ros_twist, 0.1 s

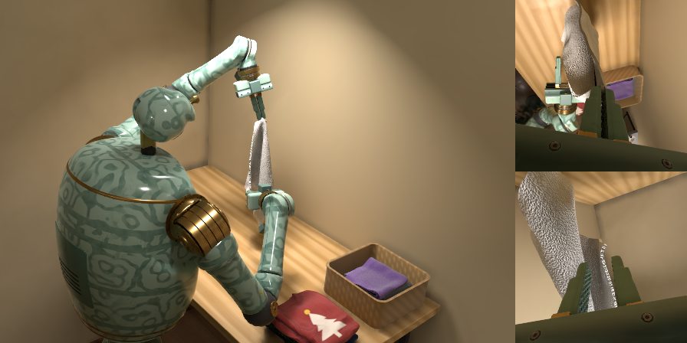R 477 47 247, 35 90 -27, -93 37 0, 26. L 544 119 474, 13 -33 -93, 88 -40 26, 3. Base. Camera -548 -1109 1041, 60 68 -42, 76 -64 6

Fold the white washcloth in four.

right_twist: {linear: {x: 0.027, y: 0.069, z: -0.017}, angular: {x: 0.00, y: 0.00, z: 0.00}}
right_gripper: {position: 0.026}
left_twist: {linear: {x: 0.000, y: 0.000, z: 0.000}, angular: {x: 0.00, y: 0.00, z: 0.00}}
left_gripper: {position: 0.000}
cmd_vel: {linear: {x: 0.000, y: 0.000}, angular: {z: 0.00}}
